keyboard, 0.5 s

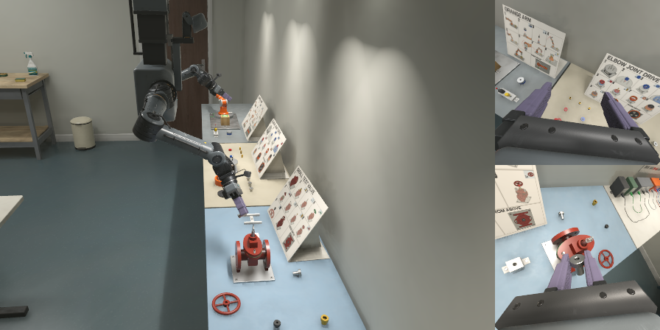R 9 818 1319, 46 72 -52, -19 -49 -85, 27. L -125 647 2506, 69 64 34, 45 0 -89, 94. Base. Camera 1856, 1 42 91, 100 -3 0

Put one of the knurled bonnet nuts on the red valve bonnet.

R> d12 f7 s4 k1 e8 l19 x27
